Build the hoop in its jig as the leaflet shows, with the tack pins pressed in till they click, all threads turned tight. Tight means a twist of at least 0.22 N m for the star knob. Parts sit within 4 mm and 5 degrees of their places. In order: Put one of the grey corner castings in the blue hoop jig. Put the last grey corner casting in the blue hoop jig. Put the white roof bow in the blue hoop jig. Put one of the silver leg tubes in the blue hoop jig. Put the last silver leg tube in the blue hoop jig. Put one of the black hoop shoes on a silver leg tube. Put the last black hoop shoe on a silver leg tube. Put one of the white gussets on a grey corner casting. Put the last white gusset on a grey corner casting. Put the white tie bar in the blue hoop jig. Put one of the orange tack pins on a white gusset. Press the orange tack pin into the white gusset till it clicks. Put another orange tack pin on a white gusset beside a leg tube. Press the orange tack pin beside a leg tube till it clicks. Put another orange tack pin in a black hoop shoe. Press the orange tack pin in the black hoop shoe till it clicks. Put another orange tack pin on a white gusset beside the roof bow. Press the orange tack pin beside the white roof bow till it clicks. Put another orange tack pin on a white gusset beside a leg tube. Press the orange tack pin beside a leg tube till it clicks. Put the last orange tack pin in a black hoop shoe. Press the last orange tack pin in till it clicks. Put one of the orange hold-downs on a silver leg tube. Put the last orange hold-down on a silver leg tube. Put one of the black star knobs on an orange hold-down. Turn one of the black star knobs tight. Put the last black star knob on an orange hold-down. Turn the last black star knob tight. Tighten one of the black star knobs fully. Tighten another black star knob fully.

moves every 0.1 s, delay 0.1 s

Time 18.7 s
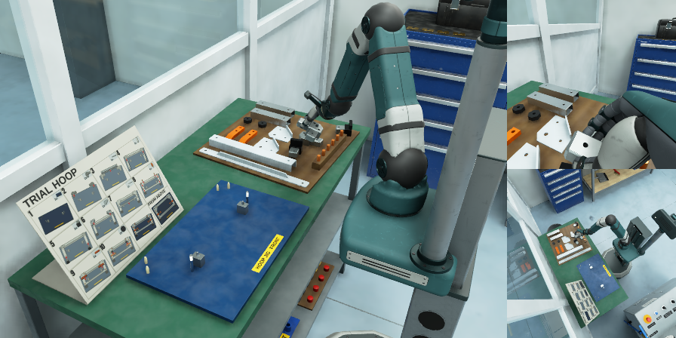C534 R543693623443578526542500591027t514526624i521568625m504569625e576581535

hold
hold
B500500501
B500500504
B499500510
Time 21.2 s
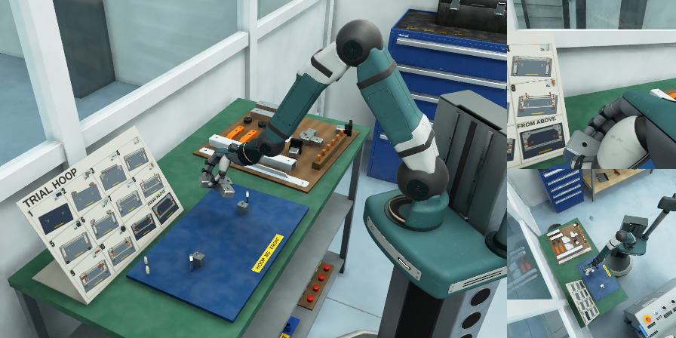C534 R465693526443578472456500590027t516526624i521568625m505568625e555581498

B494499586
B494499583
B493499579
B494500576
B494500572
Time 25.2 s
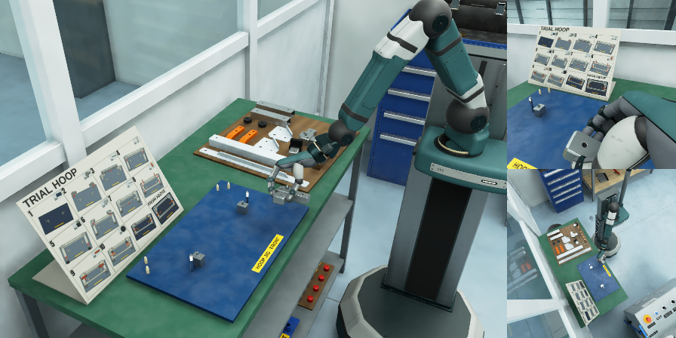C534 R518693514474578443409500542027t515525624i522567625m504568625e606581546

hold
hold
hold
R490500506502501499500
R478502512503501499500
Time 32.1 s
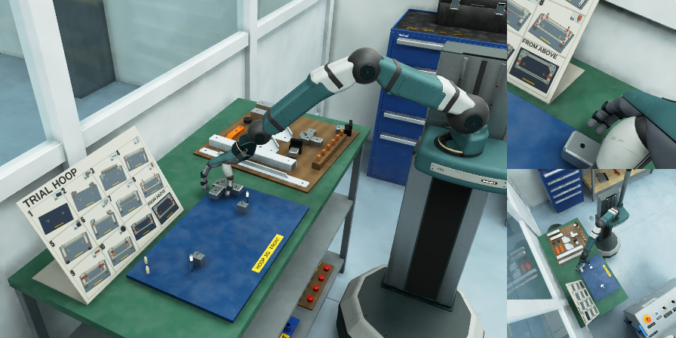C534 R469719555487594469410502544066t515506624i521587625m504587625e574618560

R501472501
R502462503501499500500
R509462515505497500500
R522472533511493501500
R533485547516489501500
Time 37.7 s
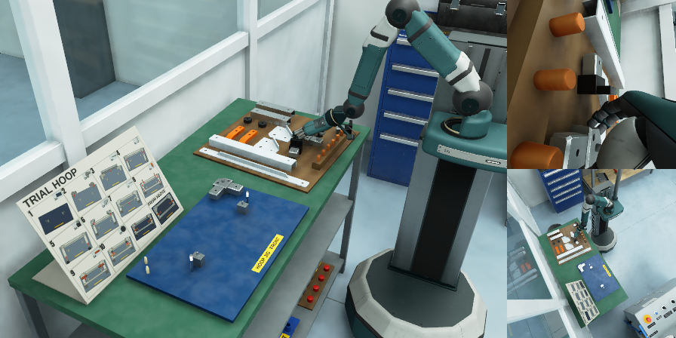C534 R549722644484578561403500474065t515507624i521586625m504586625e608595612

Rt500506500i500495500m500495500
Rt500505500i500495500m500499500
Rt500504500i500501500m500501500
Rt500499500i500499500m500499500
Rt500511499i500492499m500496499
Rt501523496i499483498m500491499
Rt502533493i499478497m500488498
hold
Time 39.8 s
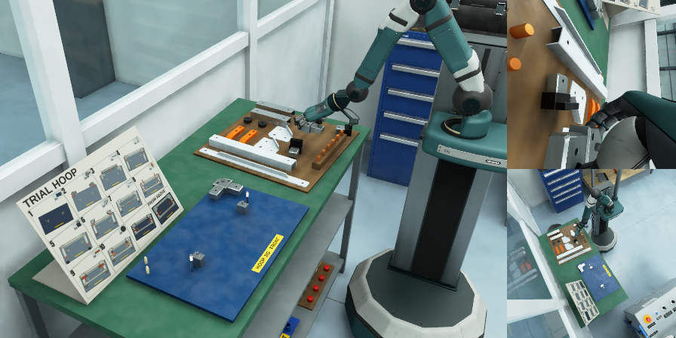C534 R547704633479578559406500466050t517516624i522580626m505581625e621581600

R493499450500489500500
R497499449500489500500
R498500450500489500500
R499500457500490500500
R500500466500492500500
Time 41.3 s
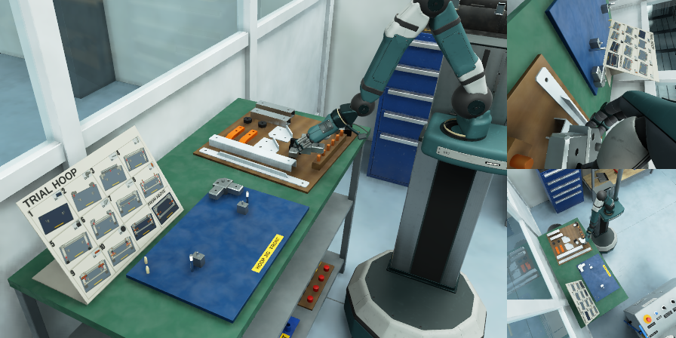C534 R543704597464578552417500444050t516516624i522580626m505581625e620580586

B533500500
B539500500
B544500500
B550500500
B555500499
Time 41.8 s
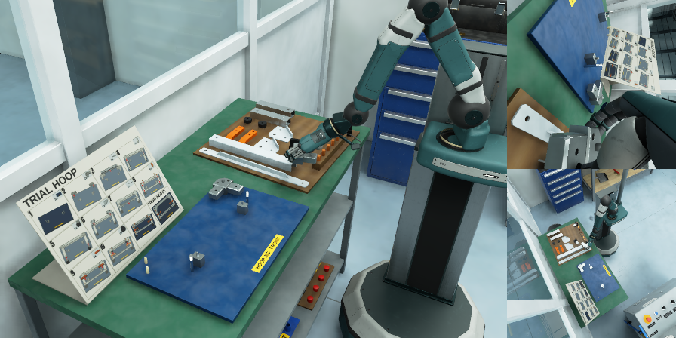C534 R533704577464578552417500444050t516516624i522580626m505581625e609580565

B559500499
B562500500
B565500500
B569500500
B572500500
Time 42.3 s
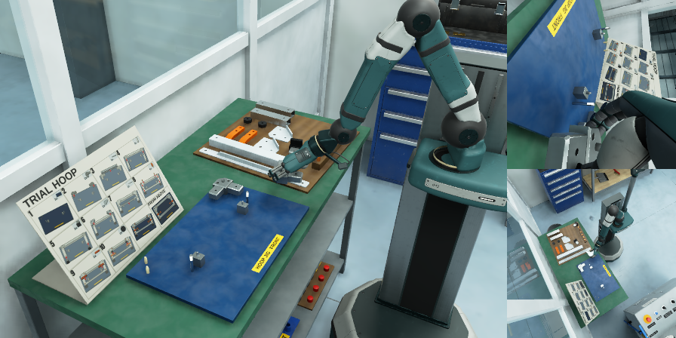C534 R519704548464578552417500444050t516516624i522580626m505581625e595580536

B574500500
B576500500
B577500500
B577500500
B577500500
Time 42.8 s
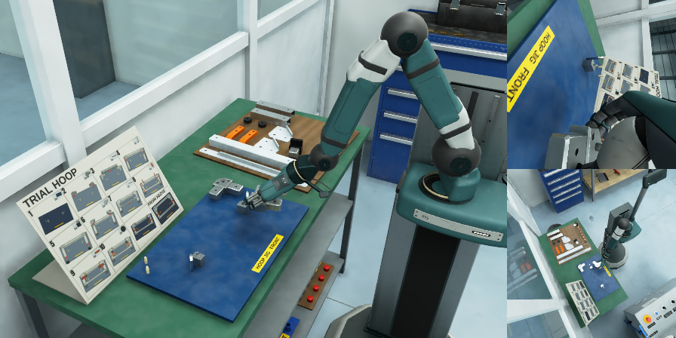C534 R503704516464578552417500444050t516516624i522580626m505581625e581580508

B576500500
B575500500
B573500500
B572500500
B569500500
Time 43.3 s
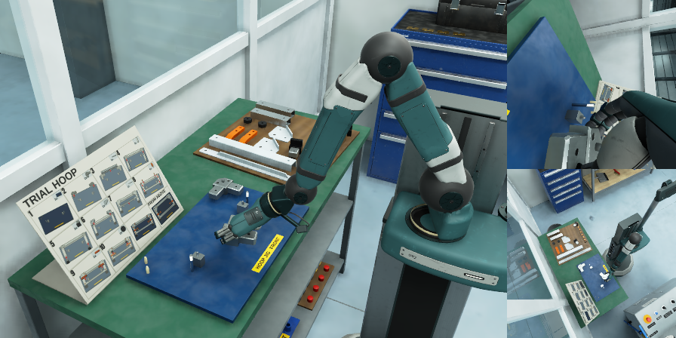C534 R484704477464578552417500444050t516516624i522580626m505581625e560580465

B566500500
B562500500
B558500500
B554500500
B549500500
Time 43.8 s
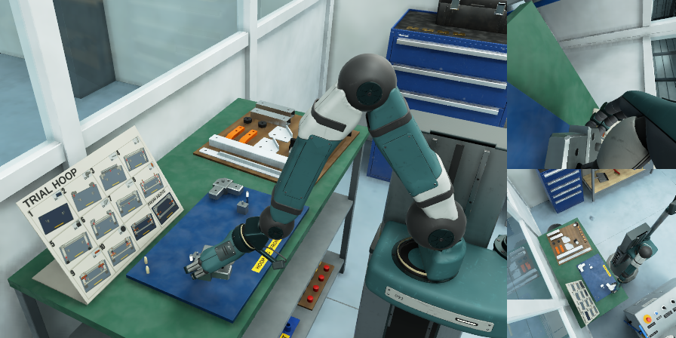C534 R470704449465578552417500444050t516516624i522580626m505581625e546580437

B544500500
B538500500
B532500500
B527500500
B521500500
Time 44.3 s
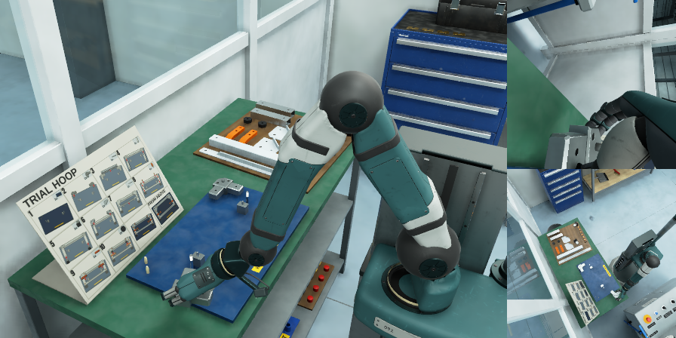C534 R461704432465578552417500444050t516516624i522580626m505581625e538580420

B514500500
B508500500
Rt501531492 B503500499
B501500494
B501500486
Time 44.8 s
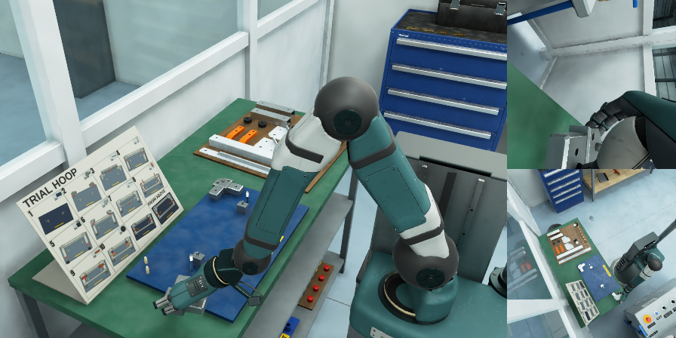C534 R460704428465578552417500444050t516516624i522580626m505581625e536580416

B502500477
R500499500 B502500469
R500499501 B503500461
B504500453
B505500446
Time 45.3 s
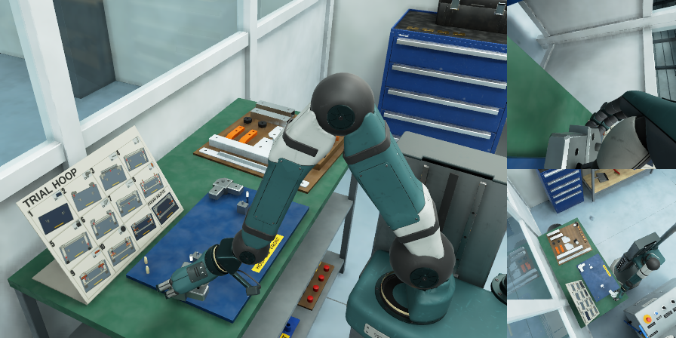C534 R460704443471578556411500455050t516516624i522580626m505581625e534580421

B506500440
R501499501 B506500435
B506500430
B507500425
B507500420
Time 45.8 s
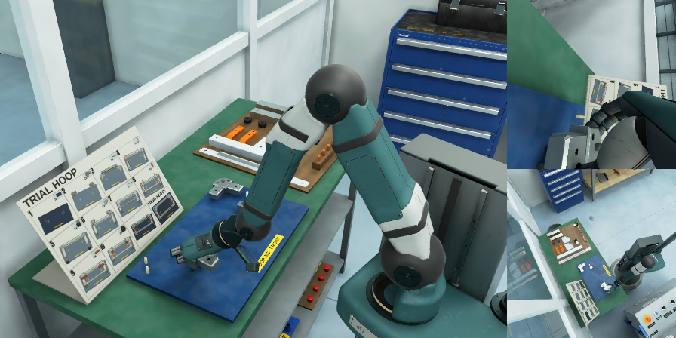C534 R466704470486578561403500477050t516516624i522580626m505581625e533580431

B508499417
R501499501 B508499415
B508499414
B508499413
R501499500500500500500 B508499413
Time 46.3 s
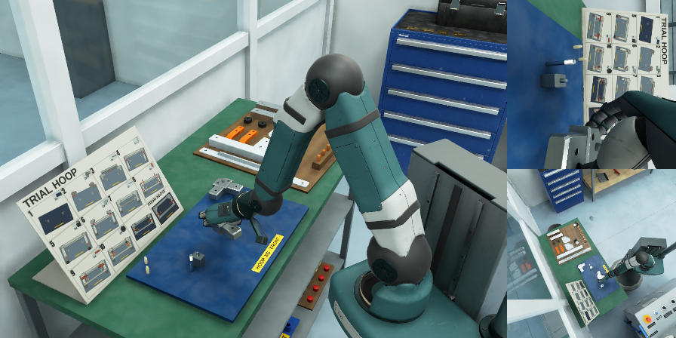C534 R481704498503578563400500505050t516516624i522580626m505581625e534580441

B508499413
B508499415
B508499418
B507499422
B506499426
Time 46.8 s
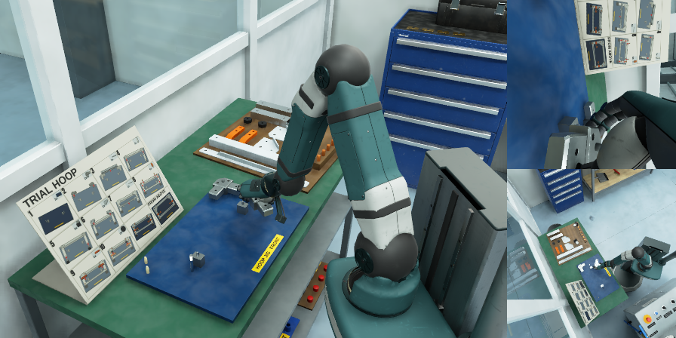C534 R506704523522578559406500535050t516516624i522580626m505581625e539580453

B506500431
B506500436
R500499500 B506500442
B505500448
B504500455
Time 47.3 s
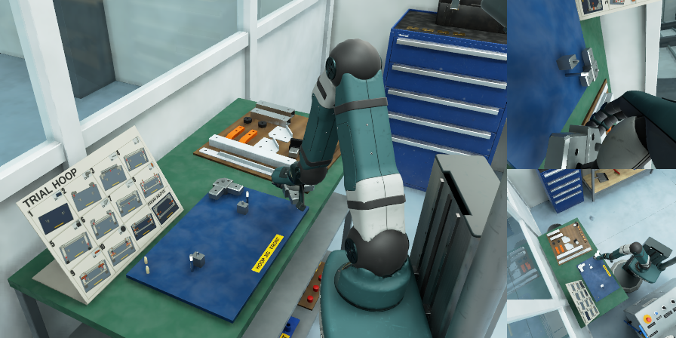C534 R531704538536578552418500557050t516516624i522580626m505581625e547580462

B503500463
R500499499 B503500470
B502500478
B501500487
R500499500
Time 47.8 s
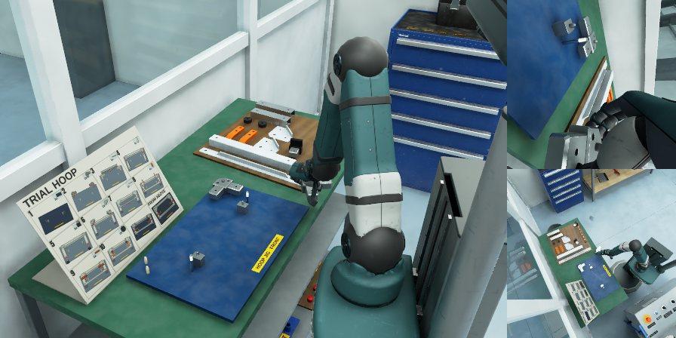C534 R542704541541578548424500565050t516516624i522580626m505581625e550580464

hold
hold
hold
R497499499500499500500
R484499499500496500500
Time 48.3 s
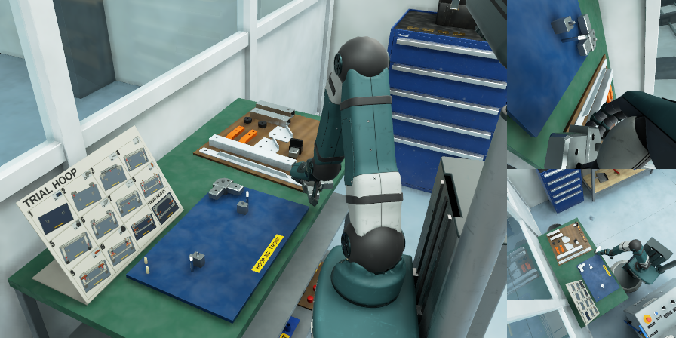C534 R541704541541578548424500565050t516516624i522580626m505581625e550580465

R469499498500493500500
R453499496500489500500
R442498493500487500500
R437498489499486500500
R436499485499485500500
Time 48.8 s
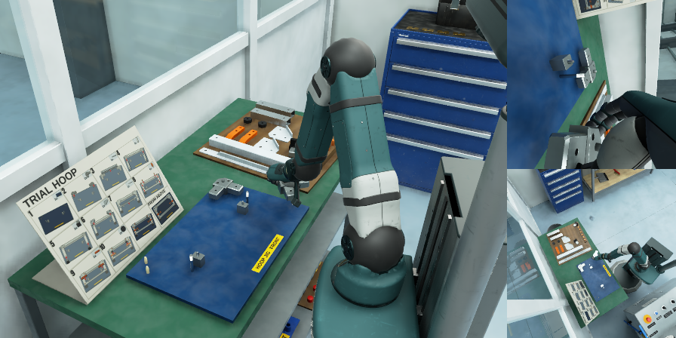C534 R518703539531578554413500549050t516516624i522580626m505581625e541580463

R437499481500485500500
R438499479500486501500
R439499475499486501500
R439499471499486500500
R440498468500485500500t499531492i499477495
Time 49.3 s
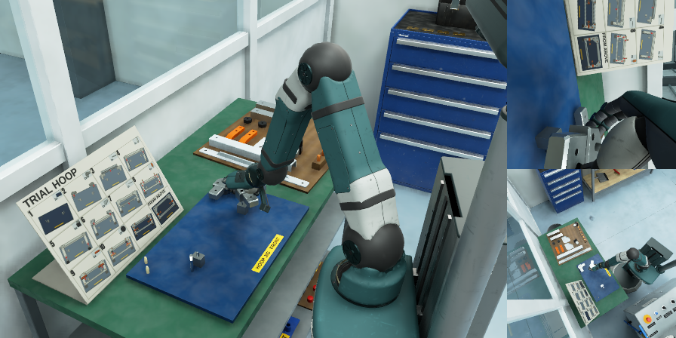C534 R486703528516578560403500525050t516516624i522580626m505581625e530581459

R443499465500486500500
R445499462499486501500
R446499459499486500500
R448498457500486500500
R451498454500486500500
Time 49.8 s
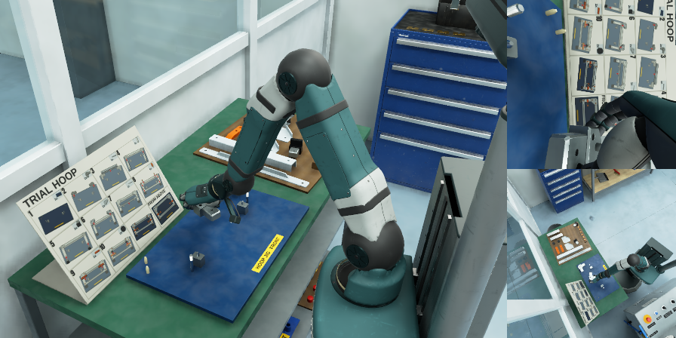C534 R461703511502579562400501503050t515516624i522580625m505581625e522582453

R454499451499486500500
R456499449499486500500
R458499447499486501500
R462499447500487501500
R469499452499488500500
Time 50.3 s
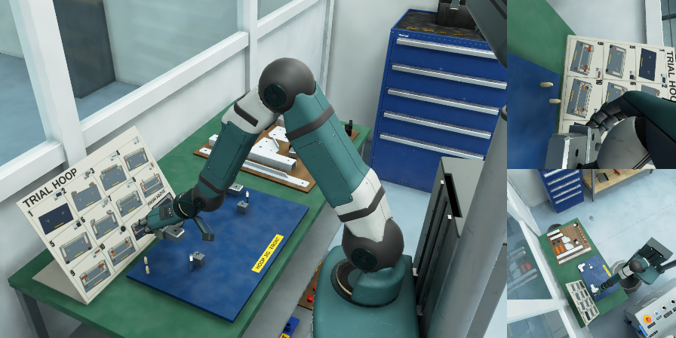C534 R439703486487579560402500478050t515516624i522580625m505581625e514583444

R477498461499491500500
R487499477
R495499490500498500500
Rt501531492
hold
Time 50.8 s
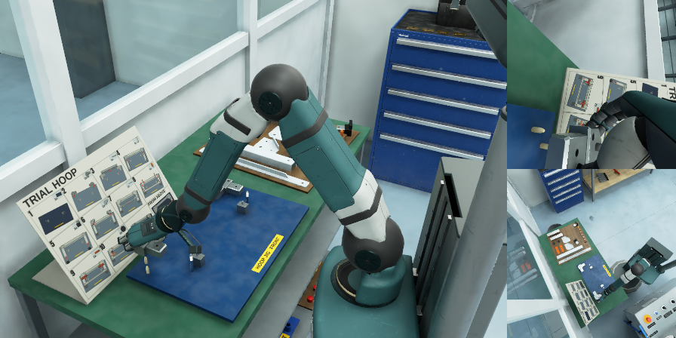C534 R431703473481579558405501468050t515516624i522580625m505581625e511584438

R500501499
R501510500500501501500
R502520500499501501500
R502524500499501501500
R501521500
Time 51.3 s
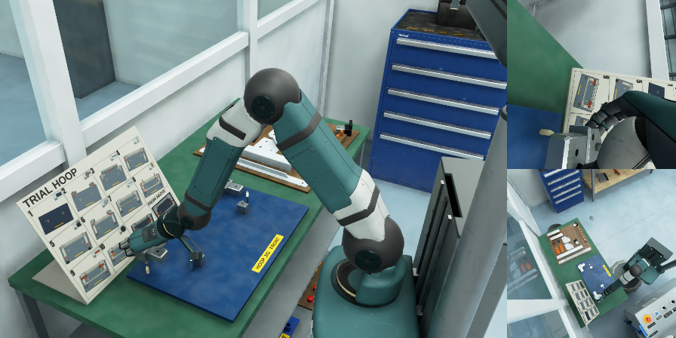C534 R431710473481580557405499469050t515516624i522580625m505581625e506587440

R501515500
R501509500
hold
hold
hold
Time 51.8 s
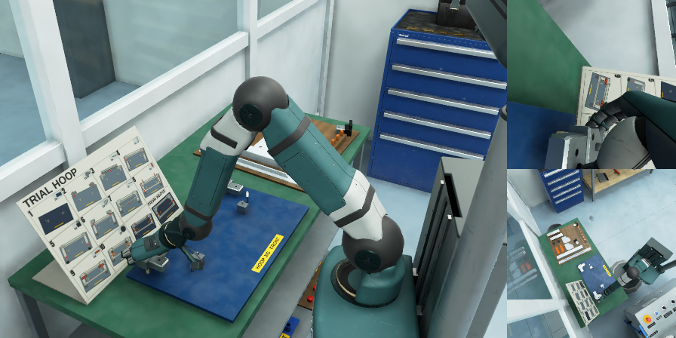C534 R431714473480580557405499469050t515516624i522580625m505581625e503591441

hold
R500500501
R500501501
R501503501500500499500
R501504501
R501504501
R500504500
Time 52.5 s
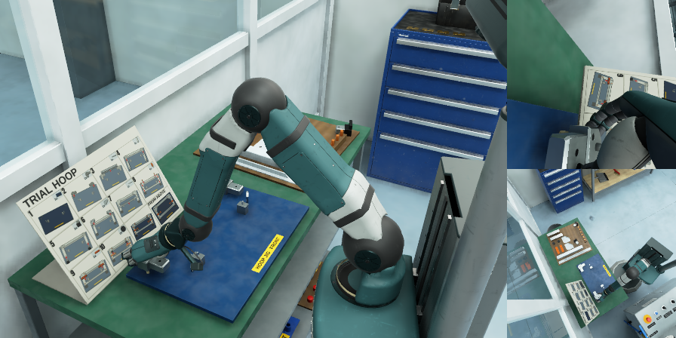C534 R431716473481580557405500469050t515516624i522580625m505581625e502592442

R500504500
R500504500
R500505500
R501505500t502531492
R500504499
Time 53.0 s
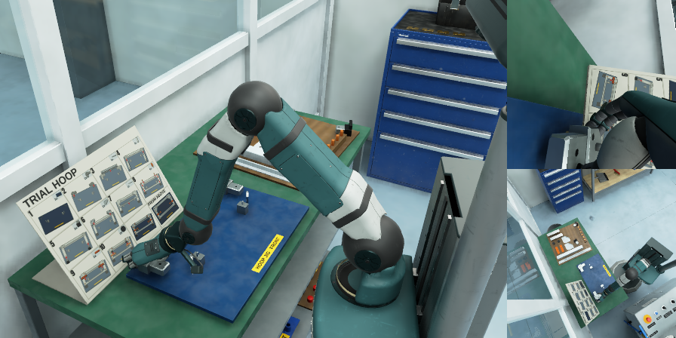C534 R431719473481580557405500469050t515516624i522580625m505581625e500594443

R500504499
R500504500
hold
hold
R501501500t501524495i499483497m500491498
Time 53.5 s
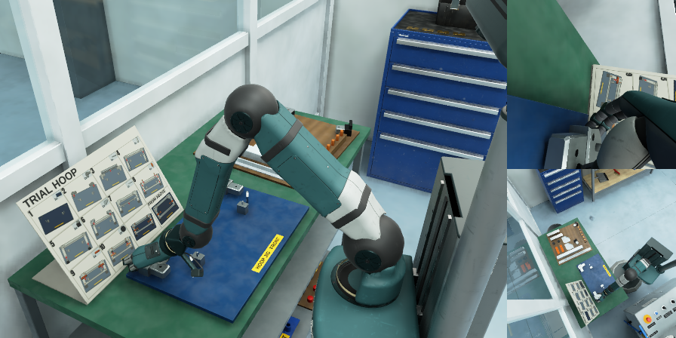C534 R431721473481580557405499469051t515515624i522581625m504581625e499595443

Rt500508499i500494499m500497499
Rt500499500i500501500m500501500
Rt500497500i500503500m500503500
Rt500495500i500505500m500505500
Rt500490500i500508500m500509500
Rt500491500i500506500m500506500
R500500501t500496500i500502500m500501500
R500499501i500499500
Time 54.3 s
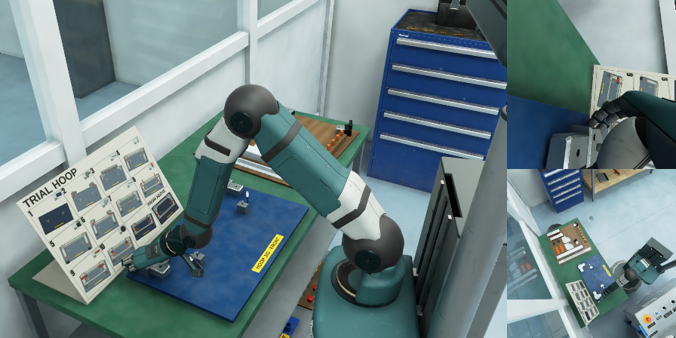C534 R432721473481580557405500469070t515505624i522589625m504590625e498595443

R500496500t500502500
R500491500
R500484500
R500479500
R500484500
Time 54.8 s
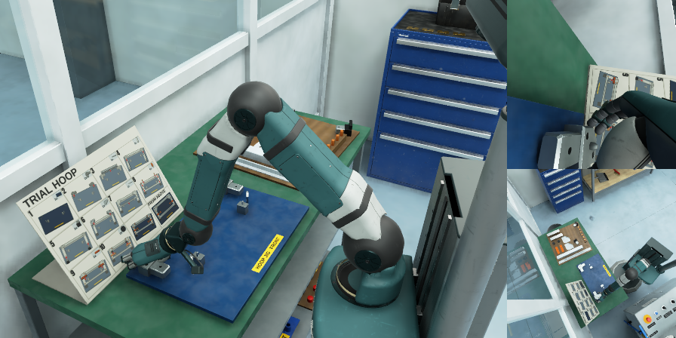C534 R431716473481580557405500469067t515506624i522588625m504588625e502591442

hold
hold
hold
R501491501t500506500i500495500m500495500
R502482503499502501500
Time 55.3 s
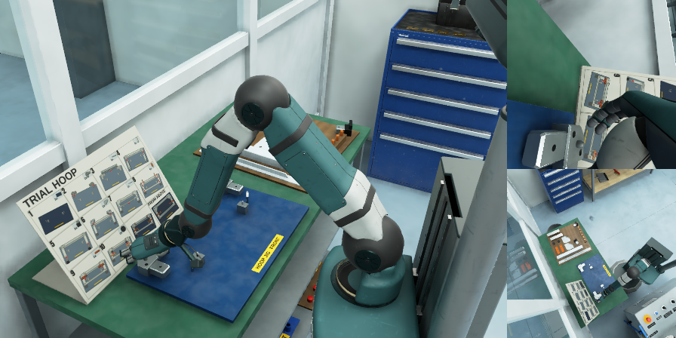C534 R431714473481580557405500469067t515506624i522588625m504588625e503590441

R507478511496507503500i500495500m500495500
R514481521492513504500t500505500i500495500m500495500
R520488531488519506500i500495500m500495500
R524494537486523508500t500507500i499495500m500498500
R527498540486525509500t500502500i500498500m500498500
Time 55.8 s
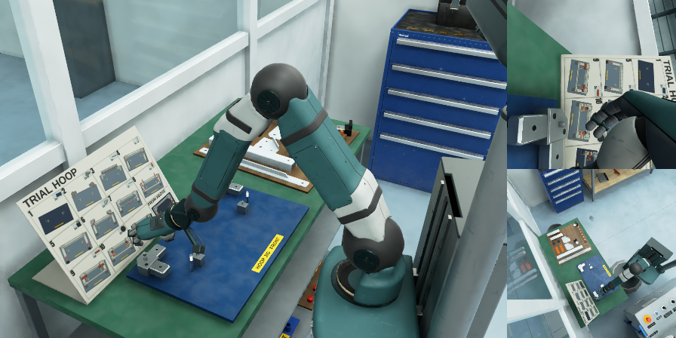C534 R438705482487586550401490491050t515514624i521579625m504579625e513584444

R528499541487525510500t500508499i500494499m500497499
R526500541487524510500t500498500i500501500m500499500
R525500543487524511500i500501500
R523500546488525511500
R522499548489524512500
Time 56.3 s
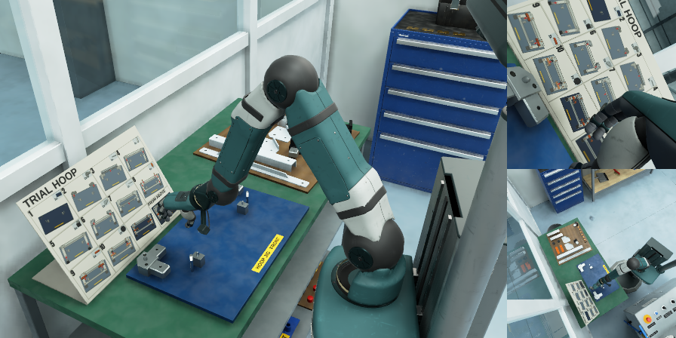C534 R449705500489594534409477534046t515517624i521577625m504578625e517584451

R521499550489524512500
R521500553489524513500
R522501555490524514500
R523500555490524514500
R526500556491524515500
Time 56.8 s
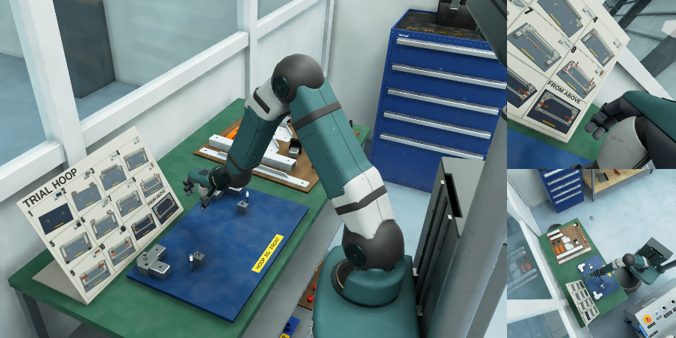C534 R460705528477596519443471577048t515515624i521578625m504578625e521589465

R528500557491524515500
R529501559492523515500
R528501561493523515500
R529501562494522515500
R529501563494521515500
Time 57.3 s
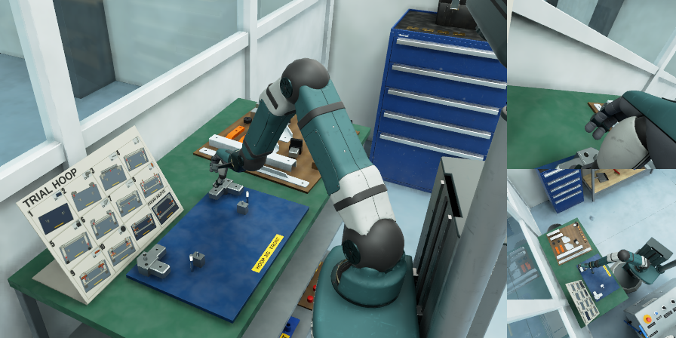C534 R471705558459590517488477596048t515515624i521578625m504578625e527597478

R529501562495520515500
R529501561496519514500
R531501561496518513500
R532501561497517513500
R533501559498517513500
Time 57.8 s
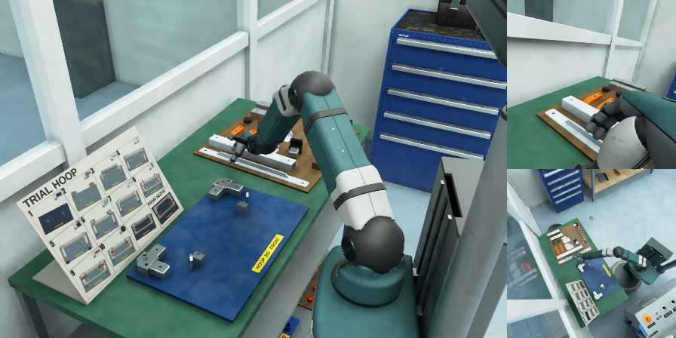C534 R485705591444579525526489596048t515515624i521578625m504578625e532610491

R534502556498516513500
R531507548498514511500
R526513538499510508500
R517518523500506505500
R508519510
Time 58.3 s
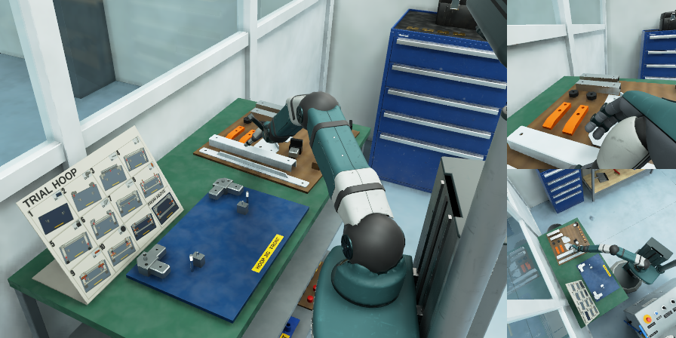C534 R498709616437569536549500587048t515515624i521578625m504578625e537627500

R503513503
R501505501501500500500
hold
R500500499
R500501499
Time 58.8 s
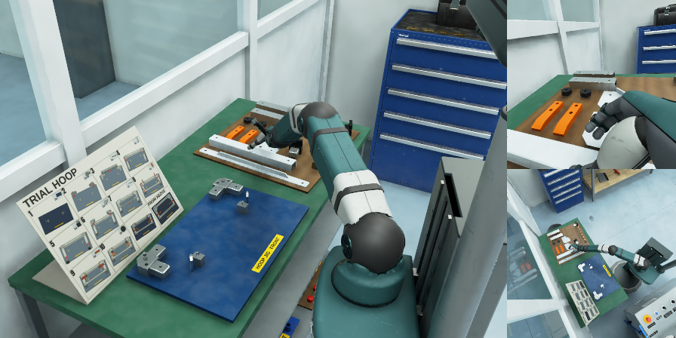C534 R499713617437568537550500586048t515515624i521578625m504578625e538630501

R500507499
R499514499
R499518499
R499517499
R500512499
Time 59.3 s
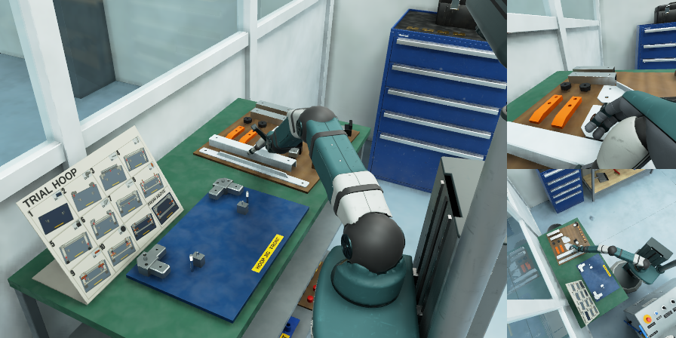C534 R499719617437568537550500586048t515515624i521578625m504578625e537633502

R500508499
hold
R500501500
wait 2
R501500501t500505500i500495500m500495500
hold
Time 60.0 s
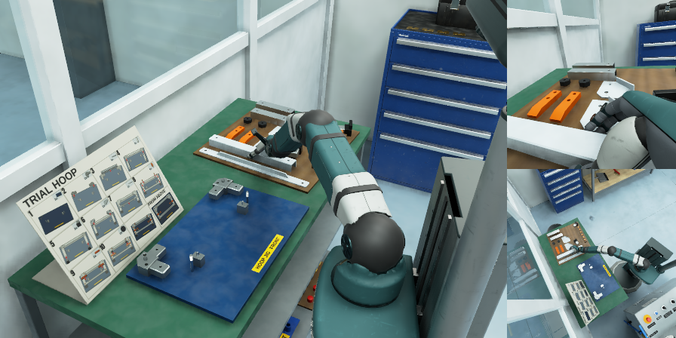C534 R499722616437568537550500586048t515515624i521578625m504578625e537636502

Ri500495500
Rt500504500i500495500m500495500
Rt500504500i500495500
Rt500499500i500499500m499500500
R499500499t501511498i500494499m500498499
Rt502524494i499486496m500493498
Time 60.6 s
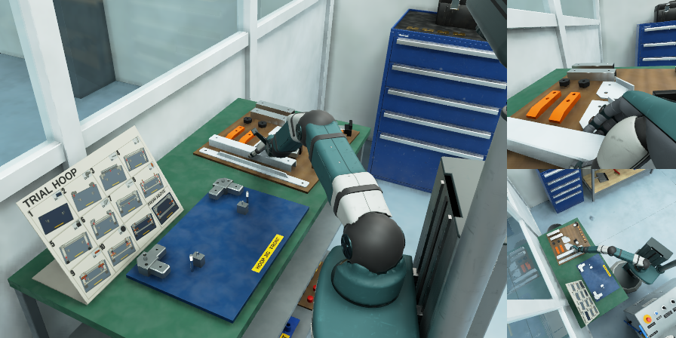C534 R499722617437568537550500586038t515520624i521572626m504573625e537636502

Rt503532490i499480494m500489497
Ri499480494
Rt503531490i499478494m500488497
hold
R501500500m501488496
hold
R500500500
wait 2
R500493500
R500484500
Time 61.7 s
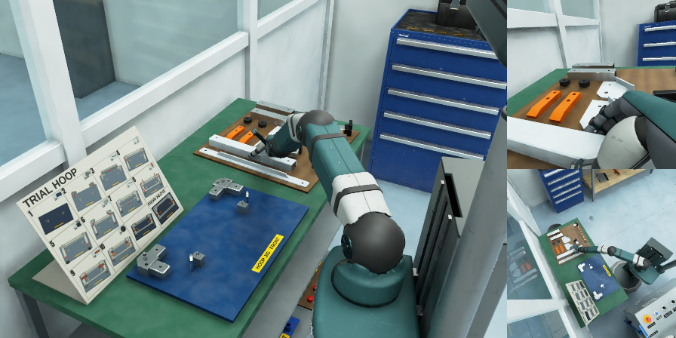C534 R499722617437568537550500586034t515522624i521571625m504571625e537636502

R500472501
R501463499
R504456495
R508452491500501500500
R514455482
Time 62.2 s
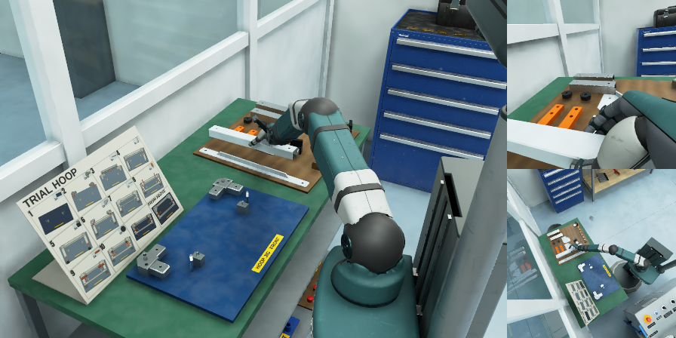C534 R500705616437568537551500586034t515522624i520571625m504571625e539621498

R519459475500502500500
R522463470500503500500
R523465468
R523466467499503500500
R523466467499503500500
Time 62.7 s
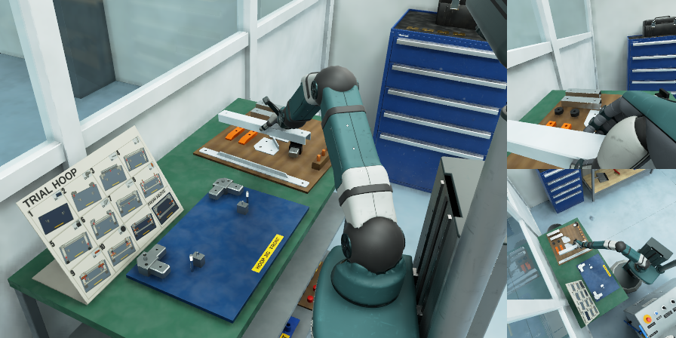C534 R510687604438568540554499584034t515522624i520570625m504571625e544601488

R522465466500503500500
R521465466500502500500
R521466466500502500500
R521466466499503500500
R520466465499503500500
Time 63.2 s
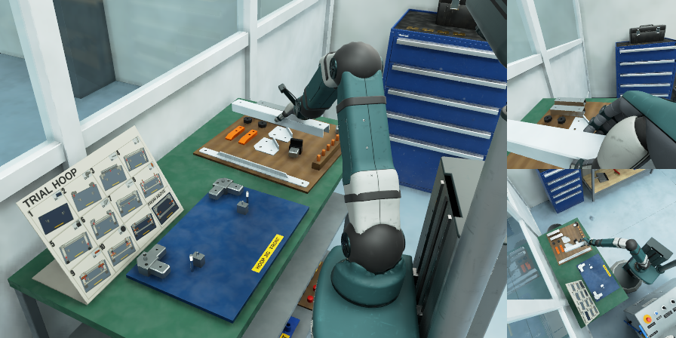C534 R524667585440568543558499581034t515522624i520570625m504571625e551580465

R519465465500503500500
R519465465
R518466466499502500500
R514471470499502500500
R511477476500502500500t502532489
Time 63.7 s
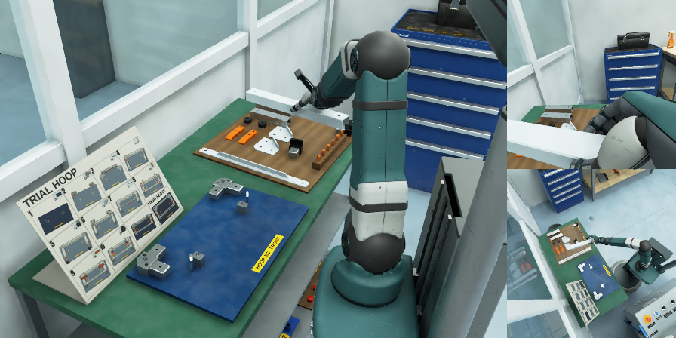C534 R534650567443568546562500578034t515522624i520570625m504571625e555570442

R506487487
hold
hold
hold
hold
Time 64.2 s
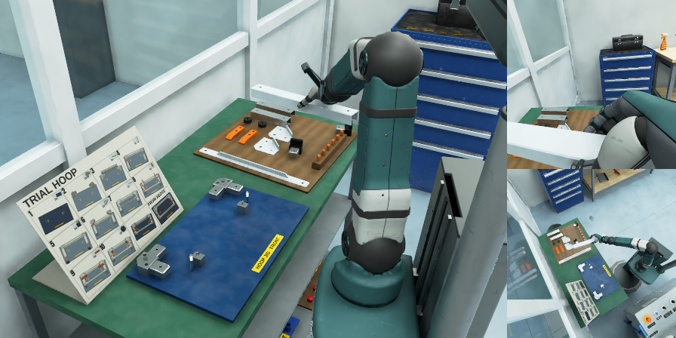C534 R536646563443568547563500577034t514522624i520570625m504571625e556569438

B500500503
B499500510
B498500520
R499499499 B498500529
B497500536
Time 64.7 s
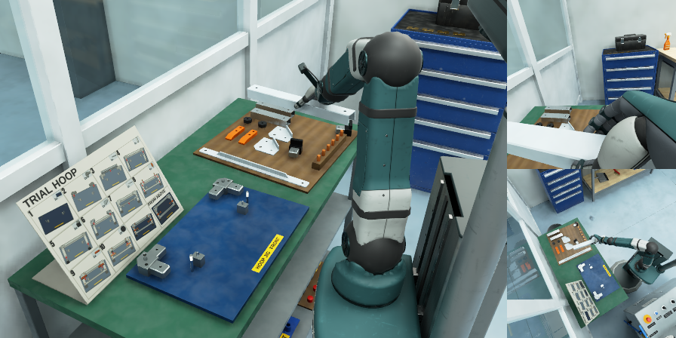C534 R531646561442568544560500580034t514522624i520570625m504571625e556569437

Rt505532489 B497500544
B496500551
R500499499 B495500557
R499499499 B495500563
B495500569
